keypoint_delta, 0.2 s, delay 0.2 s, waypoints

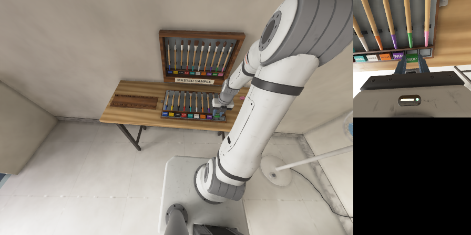R 259 610 434, 0 100 -1, 100 0 -8, 31. Base. Camera 655, 0 83 56, 100 0 0

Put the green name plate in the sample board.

R501513501530501498470500503 B500500500
